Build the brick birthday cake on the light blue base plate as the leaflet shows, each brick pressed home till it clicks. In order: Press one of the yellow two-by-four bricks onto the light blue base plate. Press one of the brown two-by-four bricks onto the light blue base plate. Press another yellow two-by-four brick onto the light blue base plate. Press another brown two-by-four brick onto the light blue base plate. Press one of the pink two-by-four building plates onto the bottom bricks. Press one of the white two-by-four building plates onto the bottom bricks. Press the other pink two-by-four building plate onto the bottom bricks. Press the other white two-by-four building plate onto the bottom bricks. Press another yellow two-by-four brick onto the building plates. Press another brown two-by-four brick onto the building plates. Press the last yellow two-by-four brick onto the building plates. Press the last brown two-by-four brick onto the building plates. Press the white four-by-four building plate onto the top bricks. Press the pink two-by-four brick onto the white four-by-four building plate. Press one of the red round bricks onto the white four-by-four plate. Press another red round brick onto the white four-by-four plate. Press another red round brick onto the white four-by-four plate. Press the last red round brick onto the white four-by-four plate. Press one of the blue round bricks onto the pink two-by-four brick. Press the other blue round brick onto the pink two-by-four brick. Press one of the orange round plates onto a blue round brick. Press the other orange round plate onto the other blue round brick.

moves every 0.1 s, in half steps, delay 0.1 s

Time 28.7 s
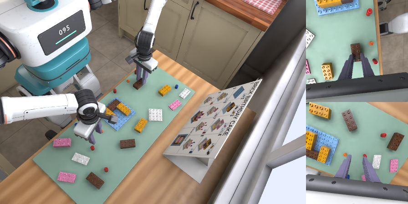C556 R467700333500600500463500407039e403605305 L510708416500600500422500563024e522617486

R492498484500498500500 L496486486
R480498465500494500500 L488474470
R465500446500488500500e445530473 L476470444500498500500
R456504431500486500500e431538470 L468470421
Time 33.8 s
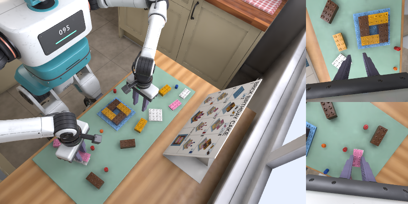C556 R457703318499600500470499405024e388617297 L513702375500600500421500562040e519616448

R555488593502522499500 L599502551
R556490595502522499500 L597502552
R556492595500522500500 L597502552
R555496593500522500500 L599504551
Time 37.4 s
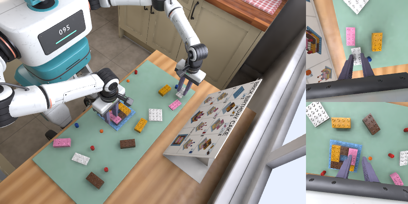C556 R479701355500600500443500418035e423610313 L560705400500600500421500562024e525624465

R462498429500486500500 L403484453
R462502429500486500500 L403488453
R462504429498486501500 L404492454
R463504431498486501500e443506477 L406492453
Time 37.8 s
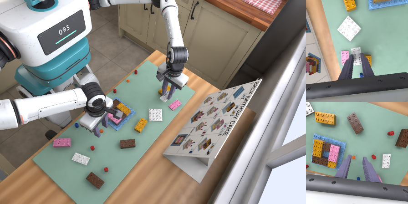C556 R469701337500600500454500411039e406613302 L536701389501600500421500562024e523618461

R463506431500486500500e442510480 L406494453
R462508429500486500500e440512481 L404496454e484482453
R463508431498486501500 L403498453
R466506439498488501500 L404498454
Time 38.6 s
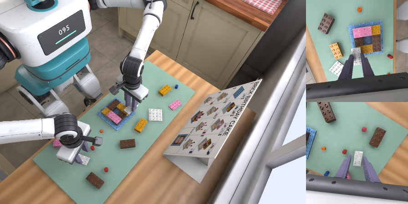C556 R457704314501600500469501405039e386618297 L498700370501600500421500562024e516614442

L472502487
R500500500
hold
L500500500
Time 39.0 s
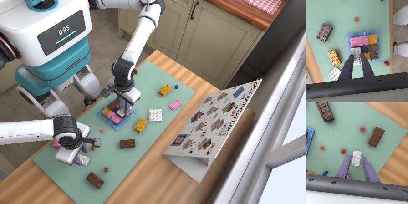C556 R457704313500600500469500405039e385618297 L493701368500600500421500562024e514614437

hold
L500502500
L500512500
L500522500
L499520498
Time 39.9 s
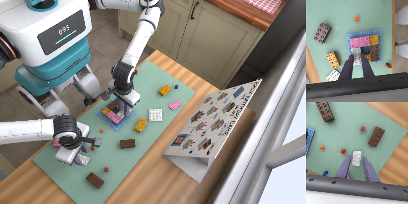C556 R457704313500600500469500405039e385618297 L493704367500600500421500562024e514616436

L500538500e499514491
L500520500e498502497
L500504500
L500502500
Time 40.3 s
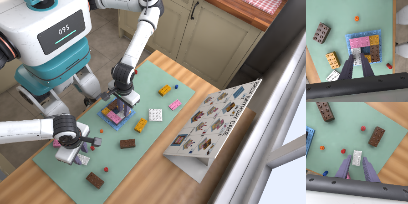C556 R456704313500600500469500405039e385618297 L493705367500600500421500562024e514616436

L500500500
hold
hold
L500500500500500500511
hold
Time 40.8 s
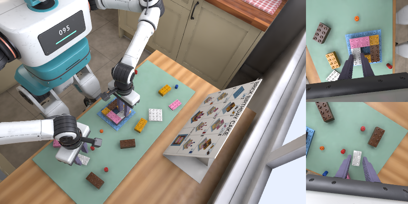C556 R457704313500600500469500405039e385618297 L493705367500600500421500562024e514616436

hold
hold
L501498502
L509486503
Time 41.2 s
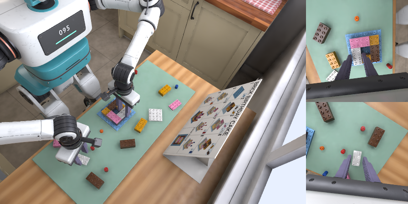C556 R457704313500600500469500405039e385618297 L493705367500600500421500562035e514616436

L523474507500502500504
L552476514500504500500
L578486521500506500500
L589494528501506502500
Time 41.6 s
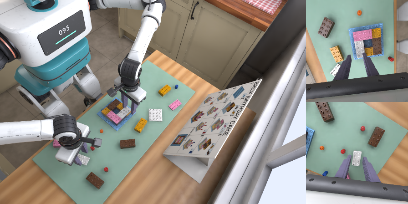C556 R457704313500600500469500405039e385618297 L501701370500600500422500563039e515614440

L591500527500506500500
L591502527500508500500
L589504528502508499500
L590504525502506499500
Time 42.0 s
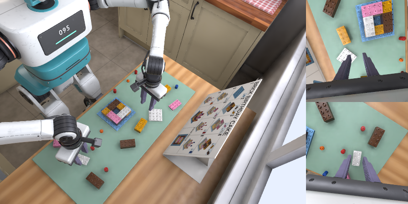C556 R457704313500600500469500405039e385618297 L521701376499600500426499567039e520617449

L590506525499506498500
L591508527499506498500
L588508527499508498500
L579506523500506500500e503510501
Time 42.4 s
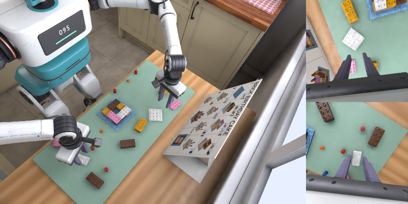C556 R457704313500600500469500405039e385618297 L541702382500600500429500571039e522621453

L568506521502504499500
L546506513501504497500
L526506507
L511502502
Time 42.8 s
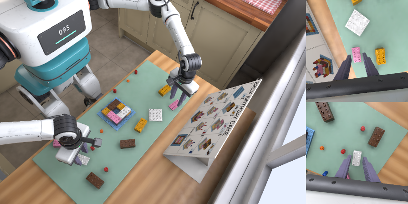C556 R457704313500600500469500405039e385618297 L553704386500600500432500573039e523624453

hold
hold
L500516500
L501532502
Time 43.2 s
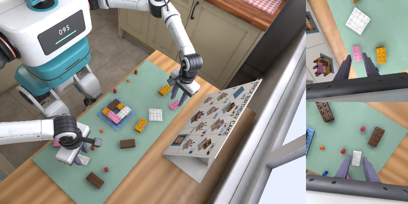C556 R457704313500600500469500405039e385618297 L554705386500600500432500573039e523625453

L501534502
L500526500500502500500
L499518498
L500510500
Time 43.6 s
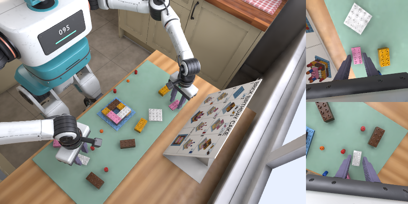C556 R457704313500600500469500405039e385618297 L554711386500600500433500574039e523627453

L500504500
hold
L500500500500500500460
hold
hold
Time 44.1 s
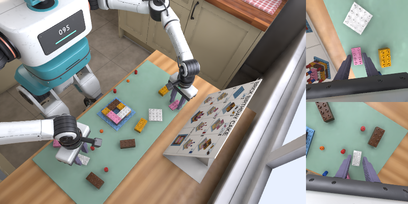C556 R457704313500600500469500405039e385618297 L554712386500600500433500574031e523628452

hold
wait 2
L497498499
L493488500500504500500
L486476500500512500500
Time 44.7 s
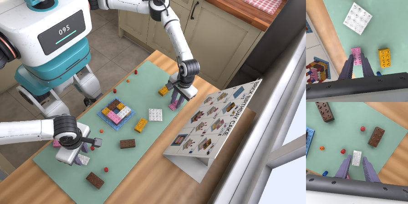C556 R457704313500600500469500405039e385618297 L554711386500600500434500575024e523627453

L467472497500522500500
L451476494500530500500
L441482493501534502500
L439484494501536502500
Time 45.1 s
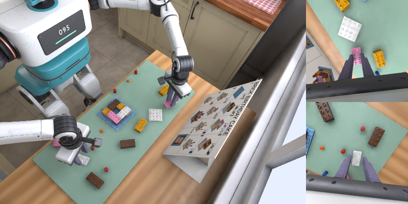C556 R457704313500600500469500405039e385618297 L544705385501600500451500587024e523623456

L438486492501536502500
L438488492500536500500
L438490492500536500500
L439490494499534503500
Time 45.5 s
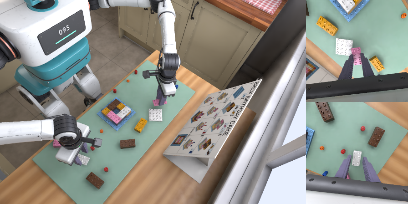C556 R457704313500600500469500405039e385618297 L532703383501600500473500596024e523621457

L438490492499534503500e496486493
L438490492500536500500
L438492492500536500500
L439494494501534502500
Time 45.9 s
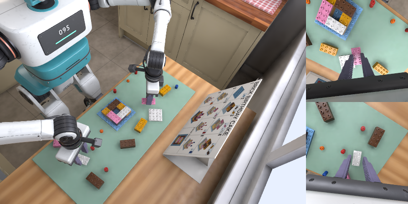C556 R457704313500600500469500405039e385618297 L518701382501600500500500600024e522618456

L439494494501534502500
L438494492500534500500
L438494492500536500500
L438496492501536502500
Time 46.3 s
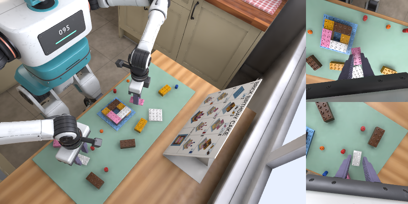C556 R457704313500600500469500405039e385618297 L505699380501600500527500596024e521617453

L436498493501534502500
L438500492500534500500
L444502493498532501500
L454506494499526503500e491496479
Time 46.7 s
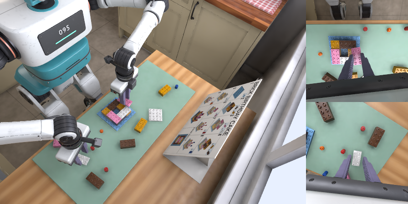C556 R457704313500600500469500405039e385618297 L490699378500600500554500584024e519617446

L470508498501518502500e492494484
L486508500500510500500e496502491
L494506499
hold
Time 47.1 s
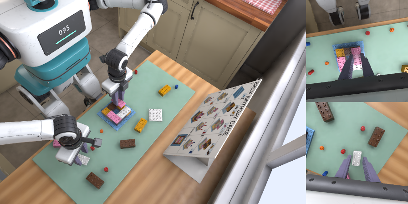C556 R457704313500600500469500405039e385618297 L485701378500600500561500579024e518617444

L500500500500500500500
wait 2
L502512499
R500502500 L502522499500502500500
R500512500 L502520499
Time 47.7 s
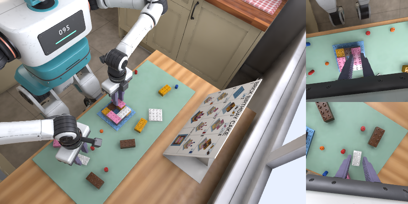C556 R457704313500600500469500405039e385618297 L485702378500600500561500579024e518617444

R500522500 L503512498
R500528500 L502510499
R500526500 L500514500
R502522499 L500530500
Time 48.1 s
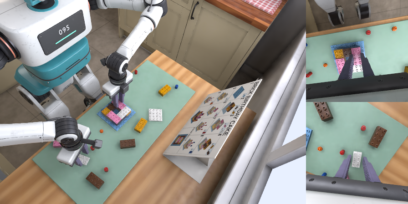C556 R457708313500600500469500405039e386620297 L486704378500600500562500578024e518619443

R502516499 L500540500
R502508499 L500520500
R502506499 L500506500
L500502500
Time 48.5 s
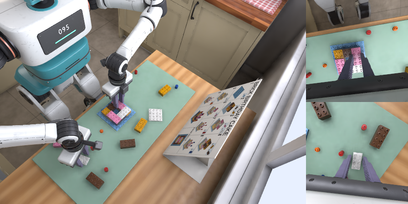C556 R457711313500600500469500405039e387621296 L486705378500600500562500579024e518620443

hold
hold
hold
R500500500500500500460 L500502500500500500511
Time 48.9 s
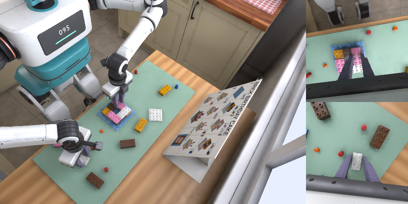C556 R457712313500600500469500405039e387621296 L486705378500600500562500579024e518620443

hold
hold
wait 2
L500500500
L500496500
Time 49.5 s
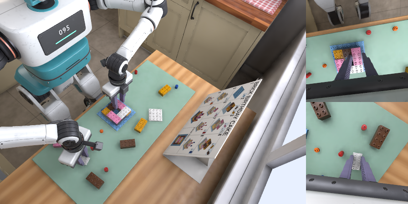C556 R457712313500600500469500405025e387621296 L486706378500600500562500579035e518620443

L505486504500494500500
R500498500500498500500 L512478511500488500500
R501484502500494500500 L526480522500478500500
R502468506500488500500 L538486533500468500504
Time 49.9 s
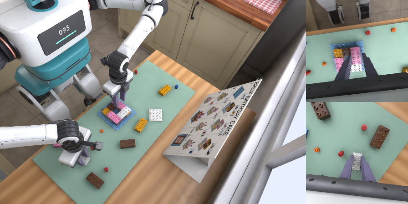C556 R457711313500600500470500405024e387621296 L488702379500600500557500582035e519618447

R507460522500478500500 L545492537500462500500
R512458537498470501500e520472509 L545496537500462500500
R518462550499468503500 L545498537500464500500
R520472556501466502500 L547498536500464500500e507492548
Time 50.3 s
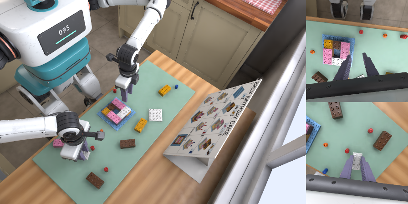C556 R459702319500600499488499401024e390616298 L497701387500600500532500595039e522617458

R520480561502466499500 L546500535501462502500
R521484563502466499500 L546500535503462501500
R522488564500466500500 L549500535502464499500
R520492565500466500500 L549500533499464498500
